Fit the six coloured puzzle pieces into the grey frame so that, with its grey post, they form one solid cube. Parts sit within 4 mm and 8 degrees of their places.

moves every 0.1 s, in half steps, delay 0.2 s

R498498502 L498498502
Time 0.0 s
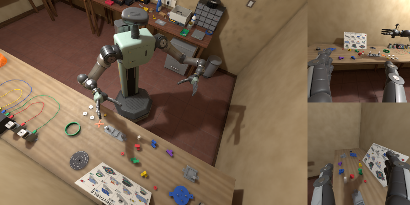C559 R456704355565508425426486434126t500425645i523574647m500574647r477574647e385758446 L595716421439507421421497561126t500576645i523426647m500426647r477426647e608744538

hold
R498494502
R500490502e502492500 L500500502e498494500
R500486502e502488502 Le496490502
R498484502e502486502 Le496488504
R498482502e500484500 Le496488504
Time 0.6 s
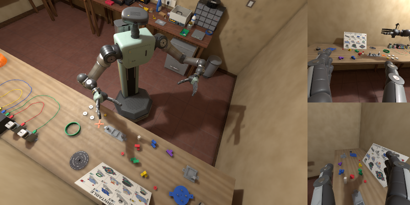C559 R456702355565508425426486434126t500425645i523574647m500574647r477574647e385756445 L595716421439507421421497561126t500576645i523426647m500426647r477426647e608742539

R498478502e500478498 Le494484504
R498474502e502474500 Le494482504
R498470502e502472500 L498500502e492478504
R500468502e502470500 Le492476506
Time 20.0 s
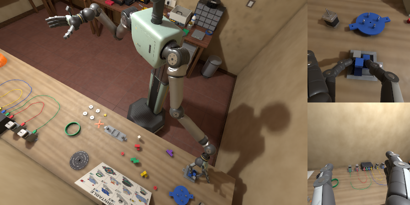C559 R368644460437508422422486561126t500425645i523574647m500574647r477574647e444698546 L611776269472576441411503545031t500525645i523397629m500476647r477397629e567703360

hold
Lt500499500m500502500
Lt500496500m500506500
hold
Lt500496500m500506500
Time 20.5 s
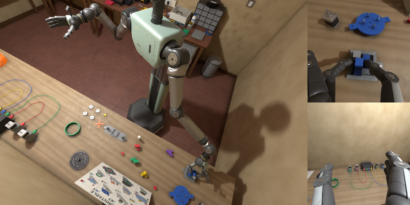C559 R368644460437508422422486561126t500425645i523574647m500574647r477574647e444698546 L611776269472576441411503545030t500525645i523397629m500477647r477397629e567703360

Lt500496500m500505499
Lt500496501m500504500
Lt500496500
Lt500497499m500505498
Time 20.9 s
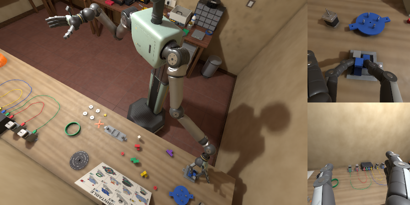C559 R368644460437508422422486561126t500425645i523574647m500574647r477574647e444698546 L611776269472576441411503545019t500520645i523397629m500484647r477397629e567703360

Lt500490496i500503502m500517493r500503502
Lt500489495i500507506m500520491r500507506
Lt500494498m500510496
Lt500495498i500506505r500506505
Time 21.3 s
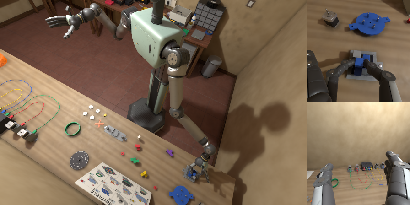C559 R368644460437508422422486561126t500425645i523574647m500574647r477574647e444698546 L611776269472576441411503545016t500519645i523398630m500485646r477398630e567703360

L502496502498500502500i500506505m500509497r500506505
L502494502494500502500i500506505r500506505
L502494502494500504500i500507505r500507505
L504494502494500504500i500504503r500504503
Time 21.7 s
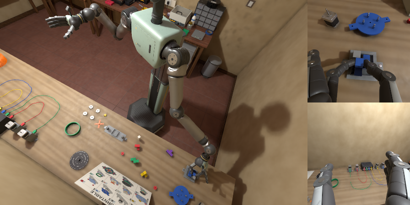C559 R368644460437508422422486561126t500425645i523574647m500574647r477574647e444698546 L611776269472575440411502545015t500519645i523406636m500486646r477406636e567702360

L506494500492500504500
L504494500492500504500
L502494502492500504500
L504494502492498504500
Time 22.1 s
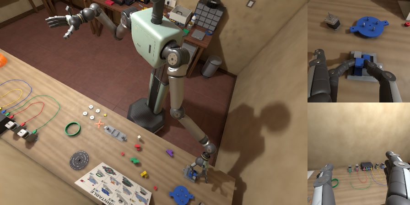C559 R368644460437508422422486561126t500425645i523574647m500574647r477574647e444698546 L612775269469571436411502545015t500519645i523411640m500486646r477411640e568701359

L504494502494500504500
L504496502494500502500
L504496502496500502500
L500496502498500502500
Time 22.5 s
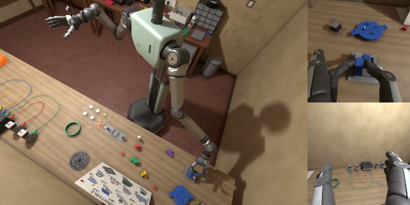C559 R368644460437508422422486561126t500425645i523574647m500574647r477574647e444698546 L612774269467566433411501545015t500519645i523411640m500486646r477411640e570701358

hold
hold
hold
L502500502
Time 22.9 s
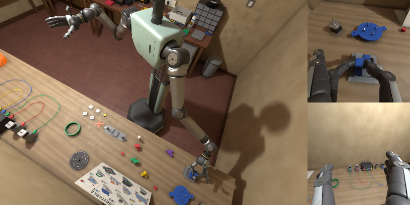C559 R368644460437508422422486561126t500425645i523574647m500574647r477574647e444698546 L612773269467565432410501544015t500519644i523411640m500486646r477411640e570701358

L504500500502498502500
L504500500502498504500
L502502500502498504500
L502506500
L502510500
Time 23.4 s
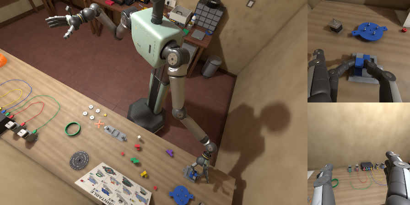C559 R368644460437508422422486561126t500425645i523574647m500574647r477574647e444698546 L613774269467565432410499543015t500519644i523411640m500486646r477411640e571700358

L502512502
L502512502
L500508502
hold
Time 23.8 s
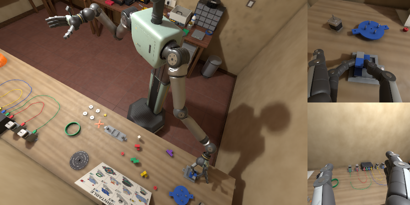C559 R368644460437508422422486561126t500425645i523574647m500574647r477574647e444698546 L613777268467566432410498543015t500519645i523411640m500486646r477411640e574700359

Lt500493497m500510496
Lt500491497m500513495
Lt500493498m500511496
Lt500498500m500504499
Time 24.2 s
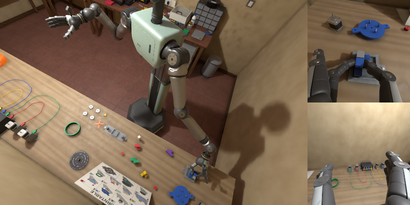C559 R368644460437508422422486561126t500425645i523574647m500574647r477574647e444698546 L613777268467566432410499543015t500519644i523411640m500486646r477411640e574700359

Lt500501500m500499500
hold
Lt500501500m500499500
Lt500501500m500499500
Lt500504500m500497500
Lt500505500m500496500
Lt500505500m500497500
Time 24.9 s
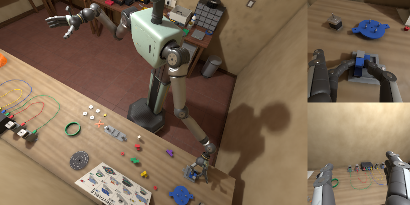C559 R368644460437508422422486561126t500425645i523574647m500574647r477574647e444698546 L613777268467566432410498543019t500520645i523411640m500484646r477411640e574700359

Lt500504500
Lt500503500
hold
hold
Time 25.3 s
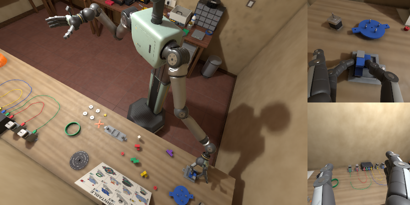C559 R368644460437508422422486561126t500425645i523574647m500574647r477574647e444698546 L613777268467566432410498543026t500525644i523411640m500481646r477411640e574700359

hold
Lt500500501
L502490502t500503500i500493495m500496500r500493495
L502472502t500503501i500491493r500491493
L490456505500504500500t500501500i500493495m500496500r500493495
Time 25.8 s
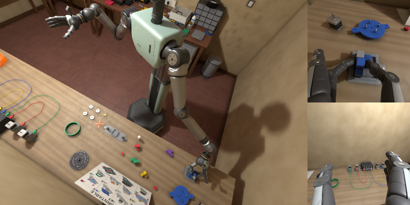C559 R368644460437508422422486561126t500425645i523574647m500574647r477574647e444698546 L613777268467566432410498543027t500526645i523411640m500481646r477411640e574700359

L473448516498512502500t500499500i500496497r500496497
L448452529496520502500t500498500i500496497r500496497
L422462543496528504500i500496496r500496496
L407474550496532506500i500496496r500496496
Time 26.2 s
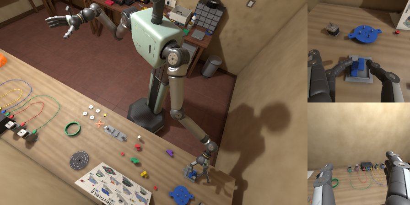C559 R368644460437508423422486561126t500425645i523574647m500574647r477574647e444698546 L607767272461565435414498550033t500527645i523403634m500477646r477403634e564700355

L399486554496532506500t500499500i500496496r500496496
L395494556496534506500i500497498r500497498
L395500554496534506500
L395504554496534506500e431478488
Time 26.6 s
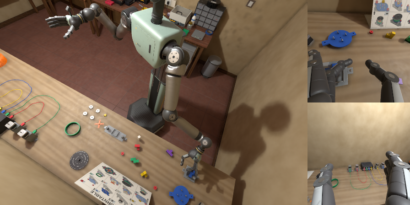C559 R368644460437508423422486561126t500425645i523574647m500574647r477574647e444698546 L585763283444562444428497569031t500526645i523403634m500477646r477403634e550695350

L393506555494534506500i500496496r500496496e420484501
L393508555494532506500e423492515
L395512554496532504500i500497497r500497497e425500527
L397514554496532504500e428508536
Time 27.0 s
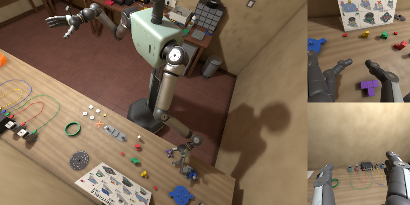C559 R368644460437508423422486561126t500425645i523574647m500574647r477574647e444698546 L561764295430557457447498585031t500526645i523399631m500477646r477399631e534692349

L399516552496532504500e433512546
L397518552496532504500e437514556
L399520552496532504500e445516559
L407522548496530504500e459514551
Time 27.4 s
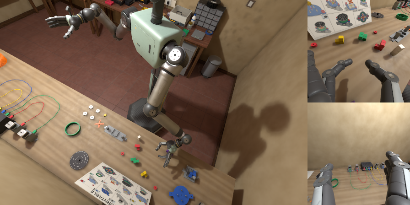C559 R368644460437508423422486561126t500425645i523574647m500574647r477574647e444698546 L538768307420554474469499595031t500526645i523398629m500477646r477398629e518693359

L420522541496528504500e472510540
L438518532496524504500
L455516525498518504500
L475510514500512502500
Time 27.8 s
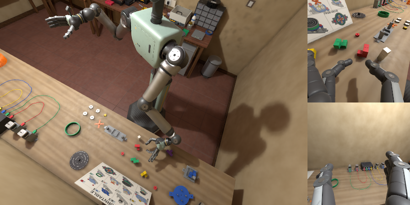C559 R368644461437508422422487561126t500425645i523574647m500574647r477574647e444698546 L521772315415551489488501599031t500526645i523398629m500477646r477398629e512695367

L490504507
hold
hold
hold
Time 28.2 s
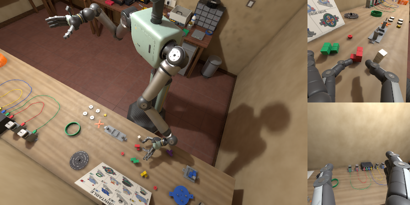C559 R368644460437508422422486561126t500425645i523574647m500574647r477574647e444698546 L515774318414550495495501600031t500526645i523398629m500477646r477398629e511697370

hold
L502500498
L504500498
L504498498
L502498500
hold
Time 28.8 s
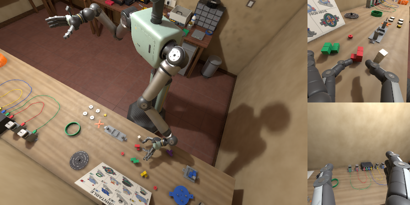C559 R368644460437508422422486561126t500425645i523574647m500574647r477574647e444698546 L516774318414550495495501600031t500526645i523398629m500477646r477398629e511697370

hold
L484508501498504500500
L466516502498508502500
L462518502
L468516500500502500500
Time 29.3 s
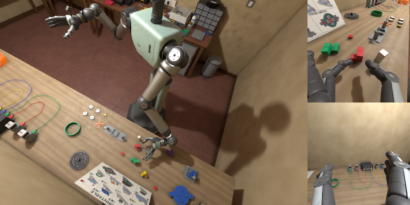C559 R368644460437508422422486561126t500425645i523574647m500574647r477574647e444698546 L513775318414550496497502600031t500526645i523398629m500477646r477398629e511697371

L474514500
L480512501
L490506503
hold
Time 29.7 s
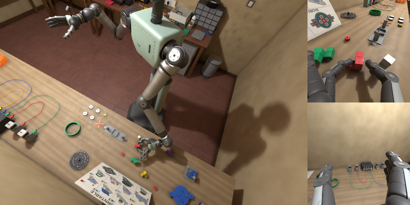C559 R368644460437508422422487561126t500425645i523574647m500574647r477574647e444698546 L505779318413550498499502600031t500526645i523398629m500477646r477398629e510698373

hold
Lt500499500m500501500
Lt500495500m500505500
hold
Lt500495500m500505500
Lt500495500m500505500
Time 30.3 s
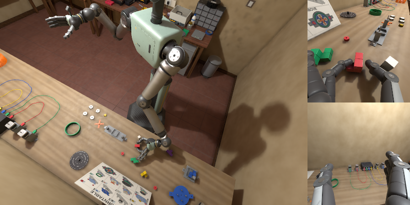C559 R368644460437508422422486561126t500425645i523574647m500574647r477574647e444698546 L505779318413550498499502600027t500524645i523398629m500479646r477398629e510698373

Lt500495500m500505500
Lt500499500m500501500
Lt500494498i500502502m500510496r500502502
Lt500486494i500505504m500521490r500505504
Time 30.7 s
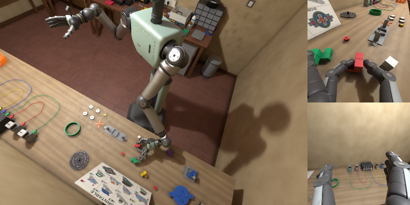C559 R368644460437508422422486561126t500425645i523574647m500574647r477574647e444698546 L505779318413550498499502600018t500519645i523398629m500483647r477398629e510698373

Lt500482492i500506505m500528486r500506505
L502496500i500506505m500525488r500506505
L502480500t500482493i500506505m500525488r500506505
L502460500i500507505r500507505
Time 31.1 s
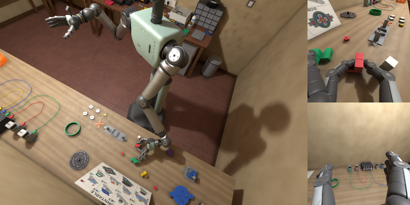C559 R368644460437508422422486561126t500425645i523574647m500574647r477574647e444698546 L505779318413550498499502600014t500517644i523402633m500486645r477402633e510698373

L500438502t500483493i500507505r500507505
L504422498502498500500i500507504r500507504
L524420468514490493500t500484493i500507504m500524489r500507504
L548426437529482484500t500485493i500507504m500523489r500507504
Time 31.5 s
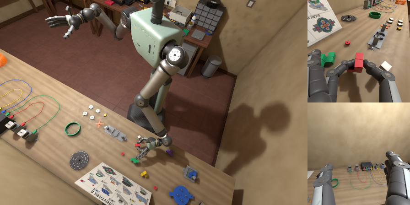C559 R368644460437508423422486561126t500425645i523574647m500574647r477574647e444698546 L505771318413550498499502600014t500517644i523409638m500486646r477409638e505694373

L563436420539474480500t500485494i500507504r500507504
L569444412543468475500i500507504m500522490r500507504
L571448408544460471500
L567454414544456469500
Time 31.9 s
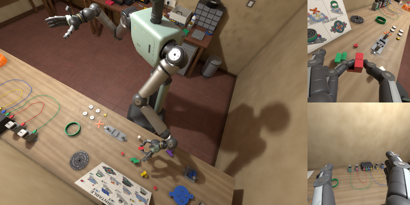C559 R368644461437508422422487561126t500425645i523574647m500574647r477574647e444698546 L513755306420560497485484598014t500517644i523417642m500486646r477416642e504692370

L563458422542452465500
L562462428540446462500
L555472441534444462500
L553480449528442462500
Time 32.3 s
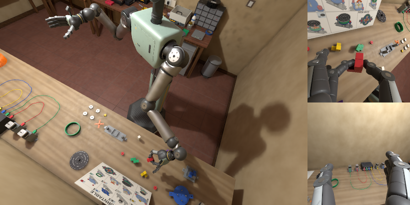C559 R368644460437508422422486561126t500425645i523574647m500574647r477574647e444698546 L530745285441581498444461573014t500517644i523421645m500485646r477421645e524701365

L549486457522442463500
L552488463518442461500
L552494473512442461500t500486494m500521490
L553498477506442460500
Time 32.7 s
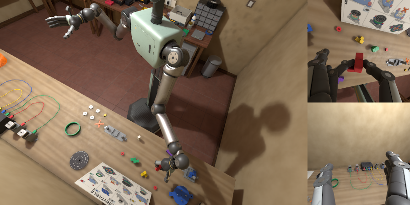C559 R368644460437508422422486561126t500425645i523574647m500574647r477574647e444698546 L541741275466594496412470537014t500517644i523421645m500485646r477421645e538703362

L555502483498442460500
L557506487492442460500m500522490
L560508490486444461500
L564510494482448461500
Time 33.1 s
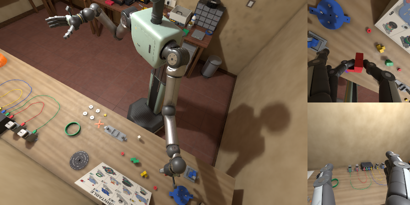C559 R368644460437508422422486561126t500425645i523574647m500574647r477574647e444698546 L555742269503600493401502488014t500517644i523421645m500485646r477421645e560704360

L568514498476450461500
L572516498470452462500
L572518500464456464500
L576520501458460466500
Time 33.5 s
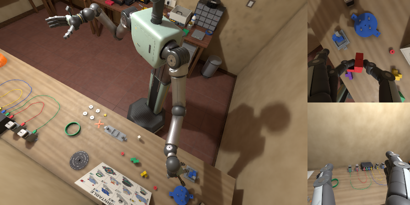C559 R368644460437508422422486561126t500425645i523574647m500574647r477574647e444698546 L568745268533593487415524453014t500517644i523421645m500486646r477421645e573701360

L576524503454466469500e560474500
L576526503450470469500
L576536503446476471500
L572544504449484477500e492502498
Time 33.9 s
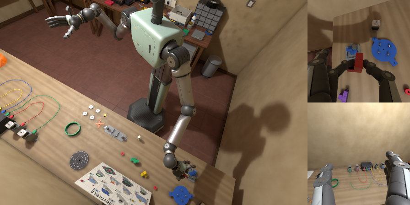C559 R368644460437508422422486561126t500425645i523574647m500574647r477574647e444698546 L586749267562575475441523423014t500517644i523421645m500486646r477421645e587696360

L548558503465490484500e454530507
L520568503484496493500e430542510
L502560504496500498500e434536510
L496544504e448524505
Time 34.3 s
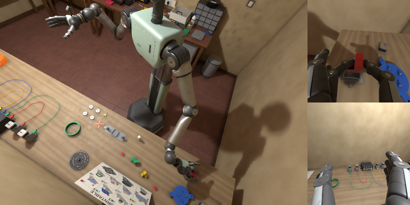C559 R368644460437508423422486561126t500425645i523574647m500574647r477574647e444698546 L601761267578550462455502411014t500517644i523421645m500486646r477421645e582698361

L496524504e470512502
hold
L502500502
hold
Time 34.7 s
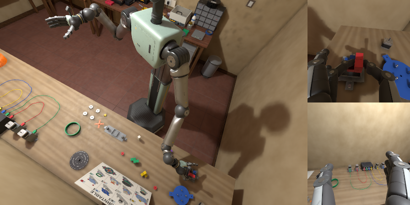C559 R368644460437508422422486561126t500425645i523574647m500574647r477574647e444698546 L601769268578549462455501411014t500517644i523421645m500486646r477421645e576701362

L500500502
L498506504502498500500
L498512504
L498516504500498500500e468506496
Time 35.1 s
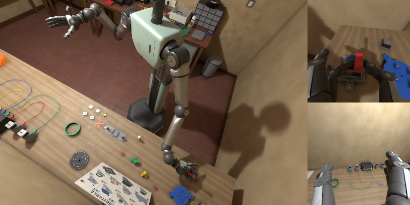C559 R368644460437508422422486561126t500425645i523574647m500574647r477574647e444698546 L601769268578550462455501411014t500517644i523421645m500486646r477421645e576702362

L500516504e466506496
L500514502e478504495
L504512502
L504506502500500500500
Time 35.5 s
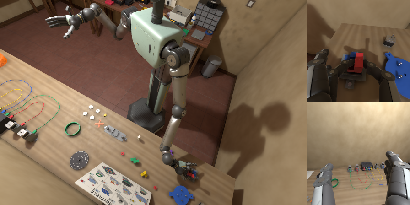C559 R368644460437508423422486561126t500425645i523574647m500574647r477574647e444698546 L600773268578550463456502410014t500517644i523421645m500486646r477421645e570702361

hold
hold
hold
hold
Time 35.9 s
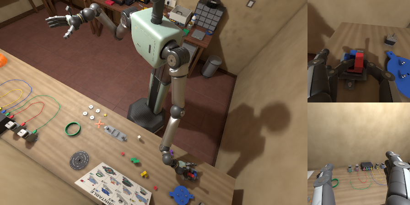C559 R368644460437508422422486561126t500425645i523574647m500574647r477574647e444698546 L601775268579550463456502410014t500517644i523421645m500486646r477421645e568703361

L500498504
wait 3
L502500500
L502504498
L500508500e473500492
